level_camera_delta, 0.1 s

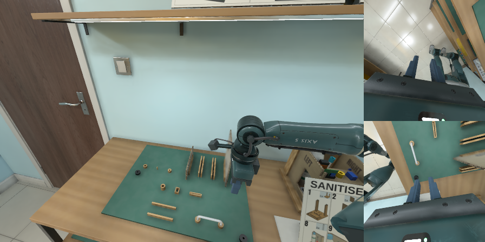R 166 425 327, -2 100 0, 22 1 97, 22. L -433 243 22, -1 100 0, 91 1 41, 31. Base. Head -24 30. Camera 620, 0 50 87, 100 0 0

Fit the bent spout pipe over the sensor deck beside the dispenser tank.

R462533490500500498500 L500501500 B500500500 E501501
